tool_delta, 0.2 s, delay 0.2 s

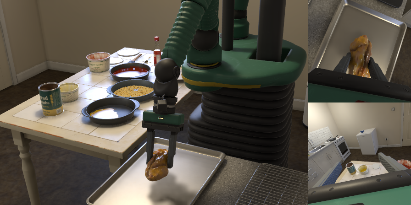R -39 363 2033, -97 24 -3, -1 7 100, 110. L -15 652 987, -12 94 -33, -94 0 34, 50. Camera 876, -2 42 91, 100 5 0

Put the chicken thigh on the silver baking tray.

R500500500500500500500 L499501498500500500496
